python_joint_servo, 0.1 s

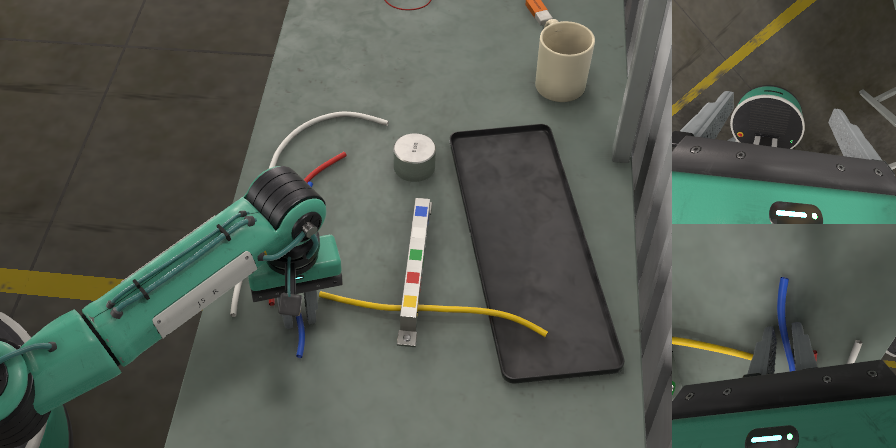R joints 38 76 -28 84 78 -99 -65, 518 -655 12, 0 0 -100, -91 42 0, 19. L joints 99 11 -79 75 -85 104 -115, 633 -16 188, 0 0 -100, 0 -100 0, 110. Torso joints 532. Camera 121 -1349 1107, 36 54 -76, 80 -60 -4
right.servo_j([0.657, 1.328, -0.490, 1.464, 1.353, -1.725, -1.130])
right.gripper.move(0.019)
left.servo_j([1.722, 0.184, -1.379, 1.303, -1.484, 1.819, -1.998])
left.gripper.move(0.110)
torso.move(0.532)

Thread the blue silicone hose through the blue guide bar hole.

right.servo_j([0.654, 1.331, -0.488, 1.468, 1.354, -1.718, -1.128])
right.gripper.move(0.000)
